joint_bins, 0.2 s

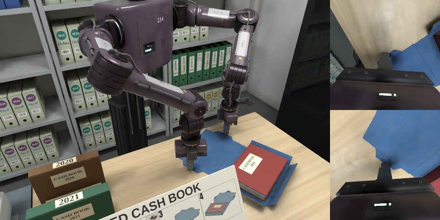R joints 90 30 -123 99 -58 -5 22, 433 -143 15, 0 -1 -100, 70 72 -1, 0. L joints 86 32 -118 100 -61 -8 23, 423 138 14, 0 0 -100, 73 -69 0, 0. Torso joints 824. Base. Camera 821 -669 693, -58 61 -54, 74 68 -3

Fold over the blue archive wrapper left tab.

128 128 128 127 128 128 128 0 128 128 128 128 128 128 128 0 128 128 128 128
